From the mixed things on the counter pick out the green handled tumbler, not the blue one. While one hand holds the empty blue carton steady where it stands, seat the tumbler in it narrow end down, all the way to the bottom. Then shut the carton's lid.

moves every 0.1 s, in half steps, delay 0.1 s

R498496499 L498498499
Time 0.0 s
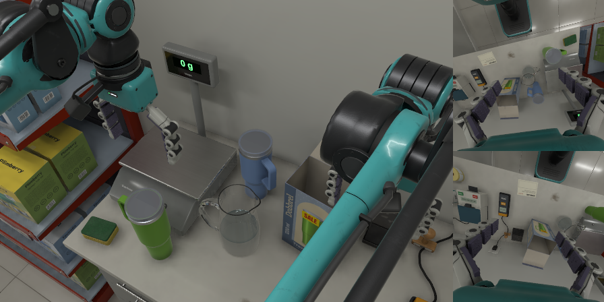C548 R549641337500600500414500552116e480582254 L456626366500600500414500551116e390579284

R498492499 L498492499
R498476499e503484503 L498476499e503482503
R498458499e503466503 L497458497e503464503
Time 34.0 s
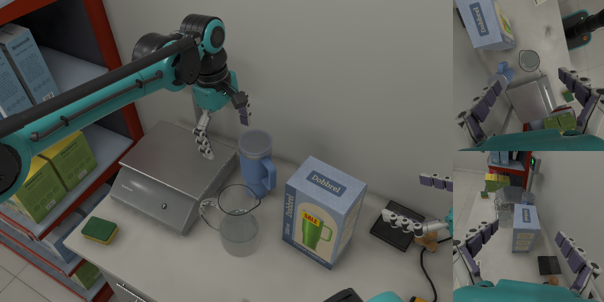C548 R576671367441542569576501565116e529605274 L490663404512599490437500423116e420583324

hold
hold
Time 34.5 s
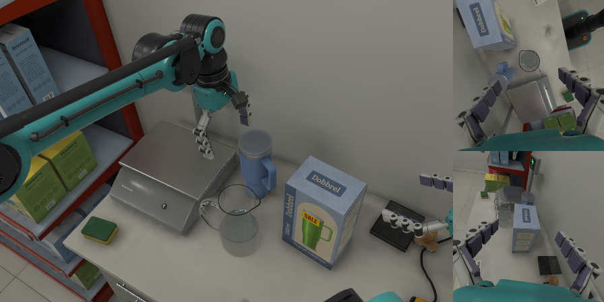C548 R576671367441542569576501565116e529605274 L490663404512599491437500423116e420583324

done
